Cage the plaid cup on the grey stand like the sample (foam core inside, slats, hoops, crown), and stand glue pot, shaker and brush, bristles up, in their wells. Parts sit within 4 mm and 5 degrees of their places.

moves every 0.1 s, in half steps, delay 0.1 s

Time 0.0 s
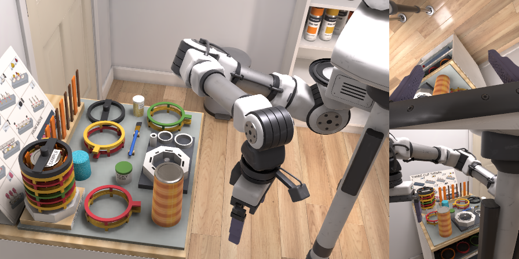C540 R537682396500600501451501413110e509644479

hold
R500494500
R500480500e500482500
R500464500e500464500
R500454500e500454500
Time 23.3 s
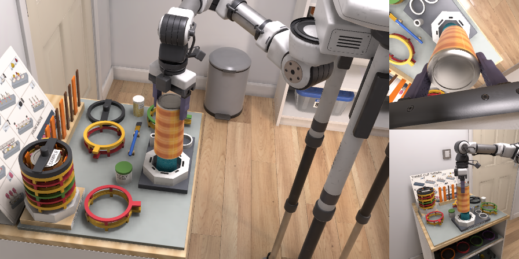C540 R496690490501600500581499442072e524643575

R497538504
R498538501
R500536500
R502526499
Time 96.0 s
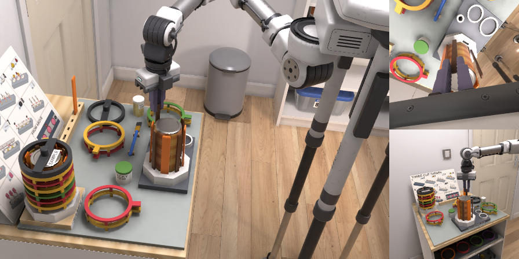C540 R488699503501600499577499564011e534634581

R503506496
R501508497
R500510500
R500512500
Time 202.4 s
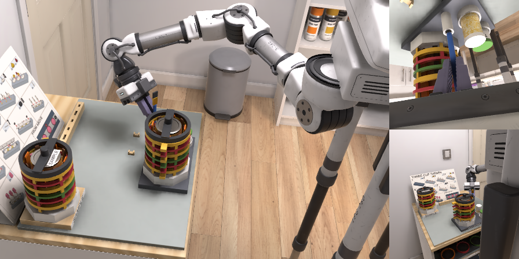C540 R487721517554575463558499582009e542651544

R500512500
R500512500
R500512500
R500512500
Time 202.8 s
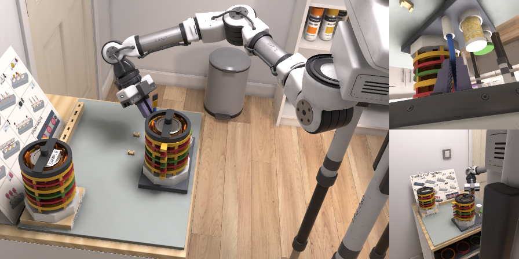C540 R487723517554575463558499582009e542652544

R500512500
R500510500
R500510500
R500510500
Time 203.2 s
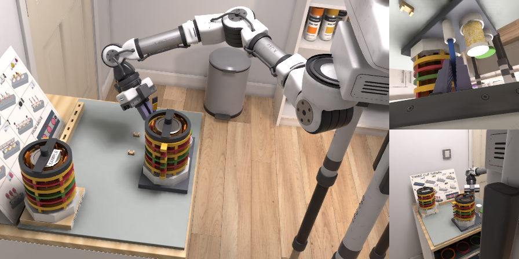C540 R486726517554575463558499582009e541654544

R500512500
R500512500
R500512500
R500510500
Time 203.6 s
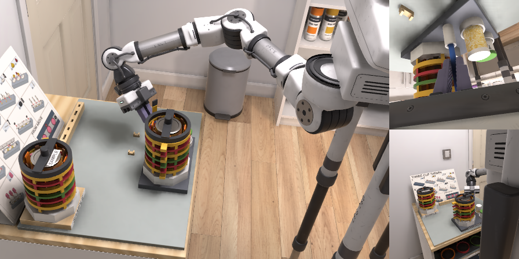C540 R487728517554575463557499582009e541655544

R500510500
R500512500
R500512500
R498510501
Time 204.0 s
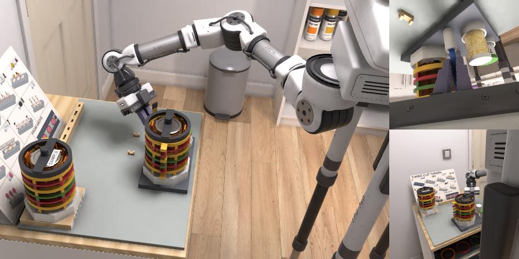C540 R487731517554575463557499582009e541656544

R498510501
R500500500
hold
hold
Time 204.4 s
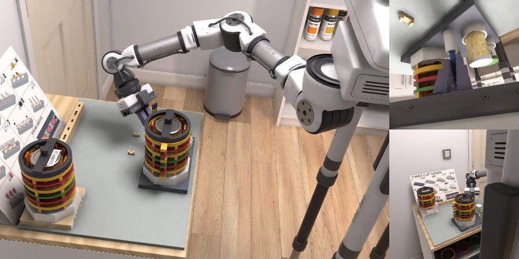C540 R487731517554575463557499582009e540657543

hold
hold
hold
R500500500500500500517
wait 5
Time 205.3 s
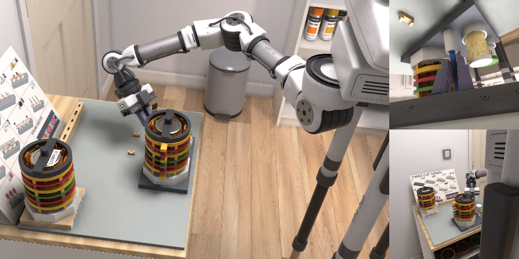C540 R487731517554575463557499582019e540657544

R496498502
R485490510
R472482521
R462470526502500504500
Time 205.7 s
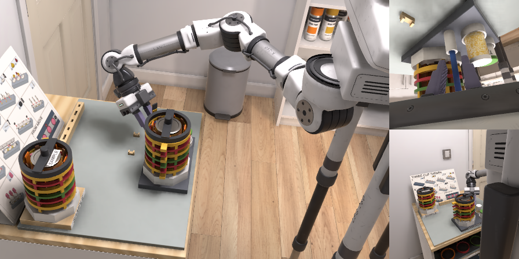C540 R485730518554575463558499582026e540657543

R459458530504500507534
R457442531508500512500
R456432532513500516500
R454426533514500518500
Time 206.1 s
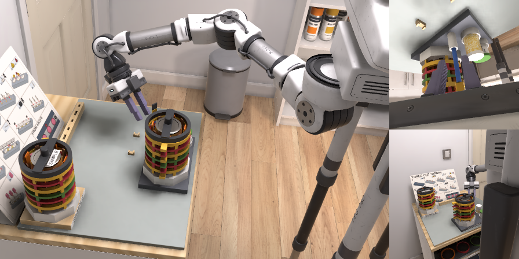C540 R477722524551579465558499582026e535653540

R459432530510500515500
R469450523508500512500
R480468514506500508500
R490486507
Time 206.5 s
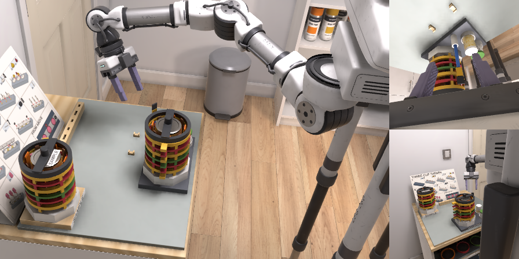C540 R468708530541587472558499582060e533645538

hold
hold
hold
hold
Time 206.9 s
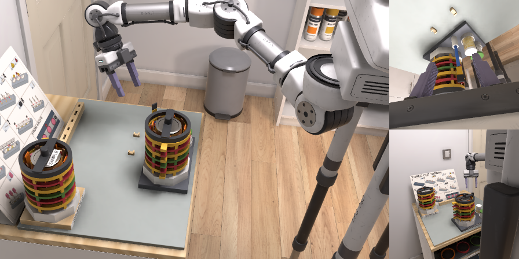C540 R467706531540588473558499582060e533643537

hold
hold
hold
hold
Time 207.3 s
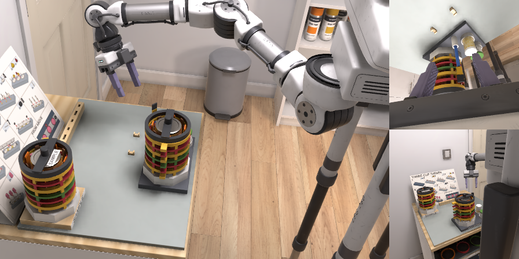C540 R467706531540588473558499582060e533644537

hold
hold
hold
hold
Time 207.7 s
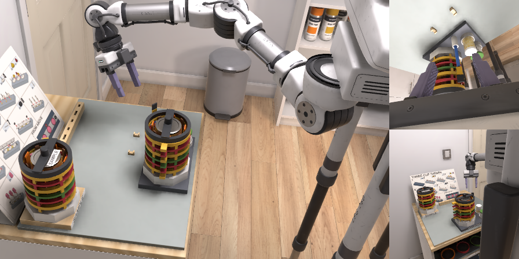C540 R467706531540588473558499582060e533644537

done
